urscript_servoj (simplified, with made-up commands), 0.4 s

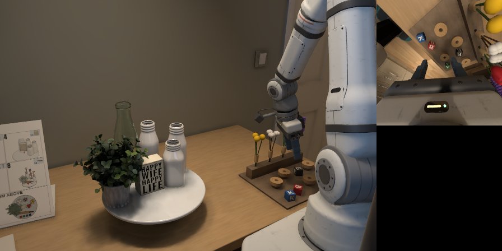R joints 25 13 134 -27 37 117, 355 -202 153, -14 -23 -96, 87 -50 -1, 61. Torso joints 561. Base. Camera -210 559 591, 79 -49 -37, -53 -85 0
servoj([0.4316, 0.2354, 2.3459, -0.4667, 0.6441, 2.0465])
rq_move(114)
set_torso([0.561])
set_base([0.000, 0.000, 0.0000])

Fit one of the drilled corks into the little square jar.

servoj([0.5674, 0.4221, 2.3194, -0.7493, 0.5151, 2.2286])
set_base([0.000, 0.000, 0.0001])
